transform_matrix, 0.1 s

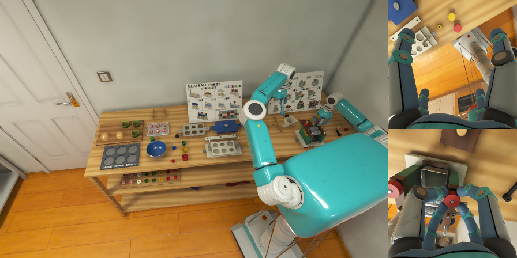R 439 -471 125, 1 2 -100, -77 -64 -2, 24, tips 0 -19 122, 19 0 123, 0 19 122, -19 0 123. L 468 -39 417, 1 0 -100, -1 -100 0, 126, tips 0 73 123, 73 0 123, 0 -73 123, -73 0 123. Base. Camera -163 640 1211, 62 -21 -76, -36 -93 -4
right matrix: 0.641 -0.768 0.012 0.439 -0.768 -0.641 0.020 -0.471 -0.007 -0.022 -1.000 0.125; gripper: 0.024; thumb: 0.000 -0.019 0.122; index: 0.019 0.000 0.123; middle: 0.000 0.019 0.122; ring: -0.019 0.000 0.123
left matrix: 1.000 -0.007 0.005 0.468 -0.007 -1.000 0.001 -0.039 0.005 -0.002 -1.000 0.417; gripper: 0.126; thumb: 0.000 0.073 0.123; index: 0.073 0.000 0.123; middle: 0.000 -0.073 0.123; ring: -0.073 0.000 0.123
base: 0.000 0.000 0.000

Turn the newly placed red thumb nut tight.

right matrix: 0.923 -0.385 0.018 0.439 -0.385 -0.923 0.020 -0.470 0.009 -0.025 -1.000 0.125; gripper: 0.029; thumb: 0.000 -0.021 0.122; index: 0.021 0.000 0.123; middle: 0.000 0.021 0.122; ring: -0.021 0.000 0.123
left matrix: 1.000 -0.007 0.005 0.468 -0.007 -1.000 0.001 -0.039 0.005 -0.001 -1.000 0.417
